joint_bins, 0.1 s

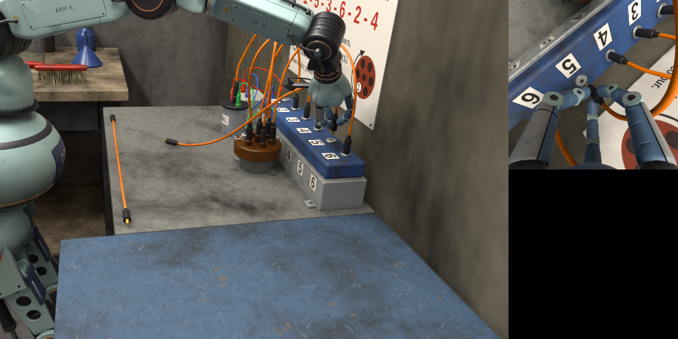R joints 26 63 38 37 67 -67, 727 -207 175, 40 39 -83, 76 37 54, 13, tips 0 -13 146, 14 7 147, -14 6 147. Torso joints 322. Base. Camera 192 -1217 552, 30 86 -42, 95 -29 8

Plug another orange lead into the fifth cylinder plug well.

128 128 128 128 128 128 0 128 128 128 128 128 128 128 128 128 128 128 128 128
